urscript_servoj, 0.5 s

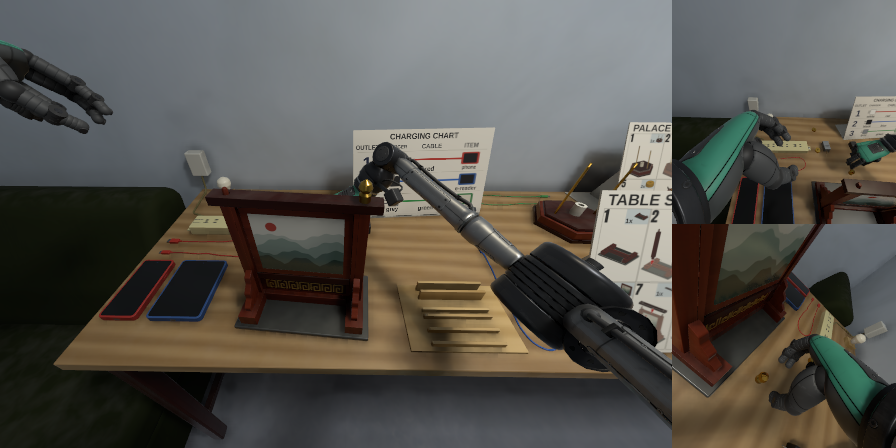R joints 75 12 -52 53 84 -83 -64, 599 -10 874, 0 0 -100, -9 100 0, 46, tips 15 16 124, 24 77 125, 6 77 125, -10 40 66, -21 39 59. L joints 98 86 -56 104 104 -69 49, 505 339 1183, 16 -62 -76, -97 -25 0, 38, tips 15 -20 125, 24 -73 126, 6 -73 125, -10 -40 66, -21 -39 60. Torso joints 215. Base. Head 0 30. Camera 161 0 1275, 78 0 -63, 0 -100 0
servoj([1.3176, 0.2031, -0.8995, 0.9332, 1.4723, -1.4559, -1.1177]) # right
rq_move(133) # right
set_thumb([0.015, 0.016, 0.124]) # right
set_index([0.024, 0.077, 0.125]) # right
set_middle([0.006, 0.077, 0.125]) # right
set_ring([-0.010, 0.040, 0.066]) # right
set_little([-0.021, 0.039, 0.059]) # right
servoj([1.7072, 1.5085, -0.9764, 1.8124, 1.8119, -1.2128, 0.8518]) # left
rq_move(153) # left
set_thumb([0.015, -0.020, 0.125]) # left
set_index([0.024, -0.073, 0.126]) # left
set_middle([0.006, -0.073, 0.125]) # left
set_ring([-0.010, -0.040, 0.066]) # left
set_little([-0.021, -0.039, 0.060]) # left
set_torso([0.215])
set_base([0.000, 0.000, 0.0000])
set_head([-0.0005, 0.5241])

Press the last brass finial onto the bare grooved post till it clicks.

servoj([1.2960, 0.2081, -0.9019, 0.9456, 1.4684, -1.4460, -1.1281]) # right
rq_move(148) # right
set_thumb([0.015, 0.021, 0.124]) # right
set_index([0.024, 0.073, 0.125]) # right
set_middle([0.007, 0.072, 0.125]) # right
set_ring([-0.010, -0.041, 0.066]) # left
